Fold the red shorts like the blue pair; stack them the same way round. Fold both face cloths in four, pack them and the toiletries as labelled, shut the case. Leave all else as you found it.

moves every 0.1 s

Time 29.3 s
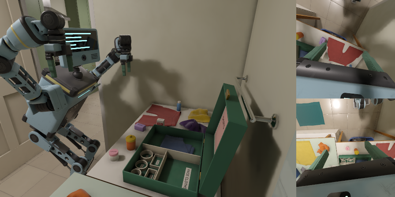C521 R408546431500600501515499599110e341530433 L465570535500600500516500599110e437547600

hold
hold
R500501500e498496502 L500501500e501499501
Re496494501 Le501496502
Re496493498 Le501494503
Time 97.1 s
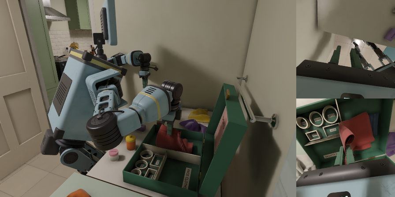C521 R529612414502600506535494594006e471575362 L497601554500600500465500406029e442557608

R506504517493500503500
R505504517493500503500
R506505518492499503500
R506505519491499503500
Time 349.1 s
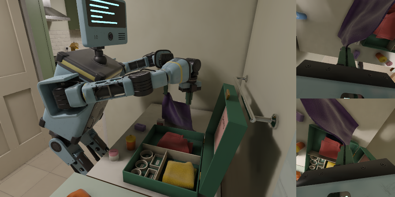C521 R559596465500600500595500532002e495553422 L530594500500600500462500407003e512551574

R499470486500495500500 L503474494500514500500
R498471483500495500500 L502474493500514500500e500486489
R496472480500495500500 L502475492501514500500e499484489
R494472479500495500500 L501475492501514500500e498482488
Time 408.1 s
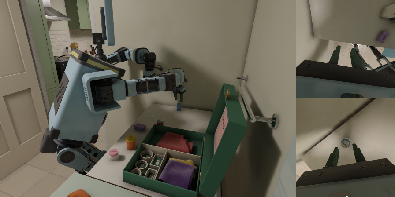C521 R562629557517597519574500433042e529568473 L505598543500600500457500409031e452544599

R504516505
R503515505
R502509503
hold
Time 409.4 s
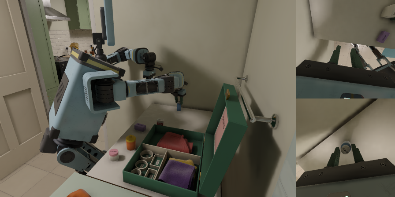C521 R564635559517597519574500433033e528571476 L505598543500600500457500410031e452544599

hold
R500500500500500500497
hold
R500500500500500500497
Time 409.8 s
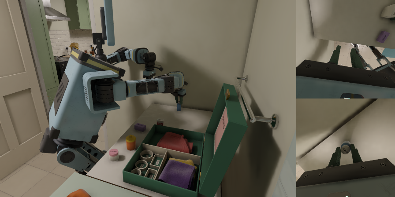C521 R564635559517597519574500433027e528571476 L505598543500600500457500410031e452544599

hold
R500500500500500500497
hold
R500500500500500500497
hold
R500500500500500500497
hold
R500500500500500500497
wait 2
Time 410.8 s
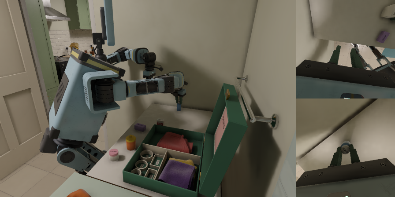C521 R564635559517597519574500433023e528571476 L505598543500600500457500410031e452544599

R499490499
R499480499
R499474498
R499475495
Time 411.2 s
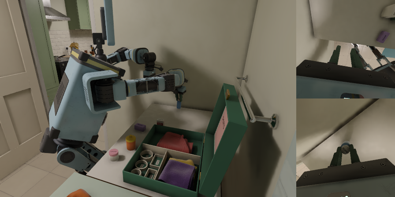C521 R563628558517597519574500433023e529567474 L505598543500600500457500410031e452544599

R499474491500503500500
R499474485500506500500e505480484
R499473477500508500500
R498472471500508500500
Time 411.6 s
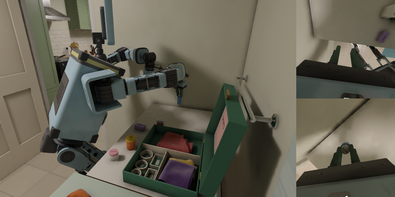C521 R563616552519597518569500427023e531559467 L505598543500600500457500410031e452543599

R498475465500507501500
R499476462500507501500
R499481461500507500500
R498486463500507500500
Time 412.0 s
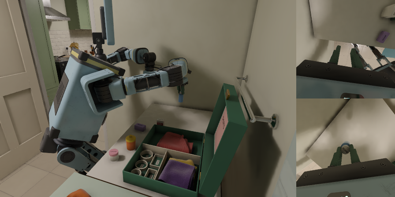C521 R563606535521596516560500420023e534553451 L505598542500600500457500410031e452543599

R499491464500507501500
R499495466500507501500
R499497466499507500500
R499497465499507500500
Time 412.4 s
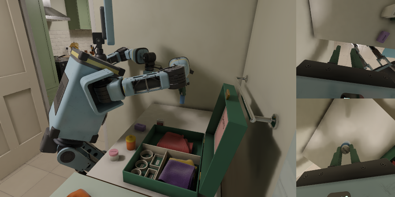C521 R563603520523596513551500414023e534551436 L505598543500600500457500410031e452543599

R499497465500507501500
R500498464500507501500e495498468
R500498464500507500500e493496467
R499499463500506500500e493501469
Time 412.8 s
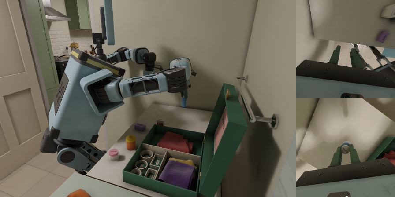C521 R563602504524597511542500409023e532551422 L505598542500600500457500410031e452543599

R499498463500506500500e492504469
R500500465499506500500e491504470
R500499478499504500500
R500500493
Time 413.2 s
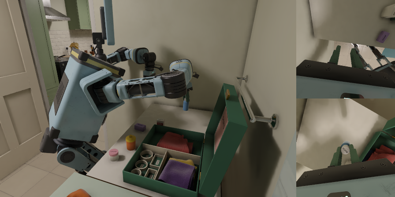C521 R563602490525596509534500406023e529552410 L505598542500600500457500410031e452543599

hold
hold
B500500499
B498502493
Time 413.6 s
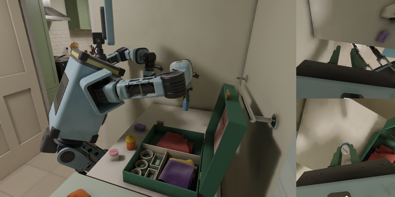C521 R563602490524597509534500406023e529552410 L505598542500600500457500410031e452543599

B495505483
R499499500 B491509470
B487512458
B484515448
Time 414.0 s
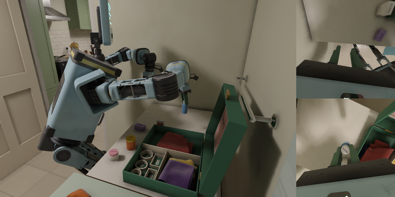C521 R558602478525597506526500403023e517552401 L505598535500600500450500413031e457543596

B483518440
B481520433
B479521428
B479522425
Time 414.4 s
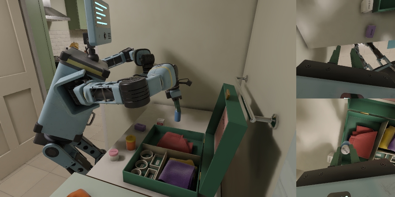C521 R542602452526597501506500400023e487552385 L501598519500600500434500425031e466543587

B479523424
B479522426
B480521430
B482519436
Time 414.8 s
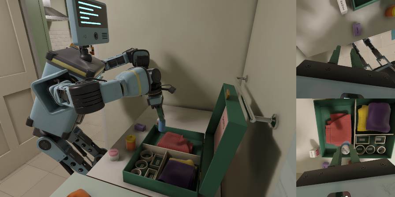C521 R518602427526597496484500401023e449552374 L493598501500600500418500442031e475543576

B484517443
B486514452
B489510463
B493506475
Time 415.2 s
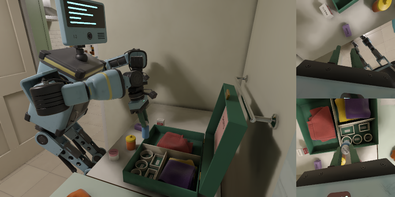C521 R499602414525597492469500405023e423552371 L486598491500600500411500455031e479543567

B496503488
hold
hold
hold
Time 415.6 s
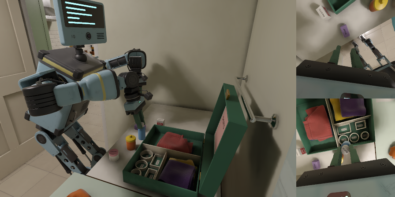C521 R497602412524597491467500406023e420552371 L485598489500600500410500457031e480543566

hold
R499500497 L502500502500499500500
R496502484 L512500510500496500500
R492505470 L522500518500492500500
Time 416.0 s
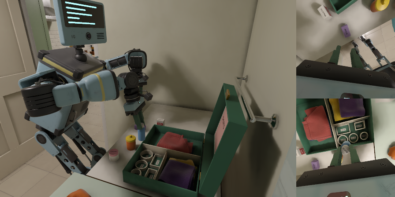C521 R496602409524597491467500406023e418553370 L487598491500600500411500454031e480544568

R491508466 L526500522500491500500
R492509467500501500500 L527500523500490500500
R493509470 L528500523500490500500
R493510473 L527500523500490500500
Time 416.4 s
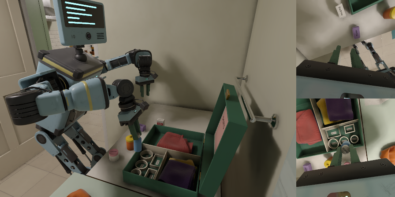C521 R492606395524597491466500406023e409557365 L499598501500600500419500442031e480545576

R494511478 L527500523500490500500
R495512482 L527500522500490500500
R497512487500501500500 L527500522500491500500
R499512492 L527500522500491500500
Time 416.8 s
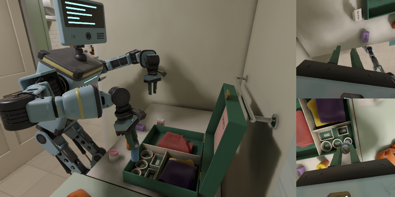C521 R490611386524597491466500406023e404560363 L511598511499600500428499430031e479547581

R499514496e497502498 L527500523501490500500
R500515499e499501499 L527500523501490499500
R500516500e500503500 L527500522500490499500
R500518500e501505500 L527500523500490500500
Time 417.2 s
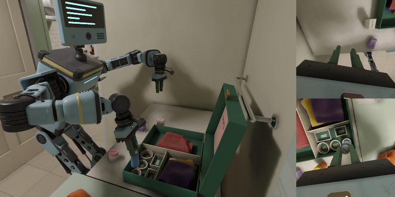C521 R490618385524597491466500406023e404561363 L523598521500600500440500420031e479548584

R500519500e501506500 L527500523500491500500
R500518500e501505500 L525501521500491500500
R500511500e501502500 L516500513
R500503500
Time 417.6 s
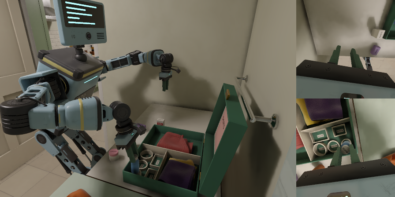C521 R490625385524597491466500406023e404563363 L533598529499600500450499414031e479549584

L500499499500500499500
hold
R500501500
R500504500
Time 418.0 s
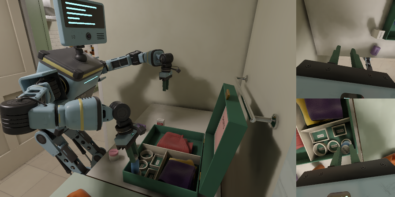C521 R490625385524597491466500406023e404563363 L533598529500600500450500414031e479549585

R500508500
R500509501
R500510501
R500510500
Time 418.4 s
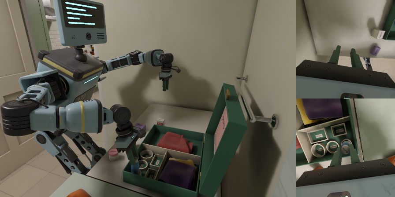C521 R490629386524597491466500406023e405564363 L533598529500600500450500414031e479549585

R500509500
R500509500
R500510500
R500506500
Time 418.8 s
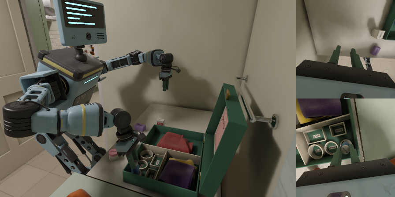C521 R490633385524597491466500406023e405566363 L533598529500600500450500414031e479549585

hold
hold
R500504500501500500500
hold
hold
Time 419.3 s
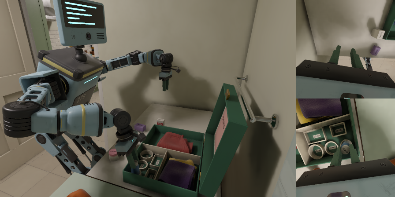C521 R490633386525596491466500406023e405566363 L533598529500600500450500414031e479549585

R500502500
R500501500500500500513
L500500500
hold
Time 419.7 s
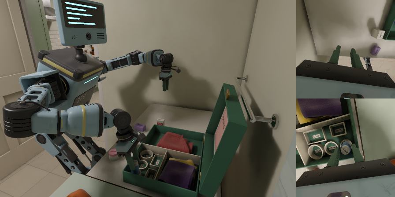C521 R490633386525596491466500406036e405566363 L533598529500600500450500414031e479549585

hold
hold
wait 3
R499490500
R498481501
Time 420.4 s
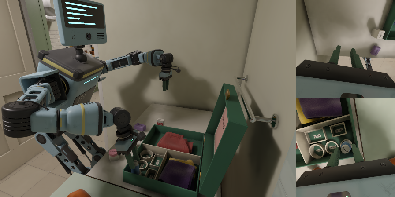C521 R490630386525596491465500406036e405565363 L533598529500600500450500414031e479549585

R496481502
R493485503500500501506
R489487508
R484490515500500500508
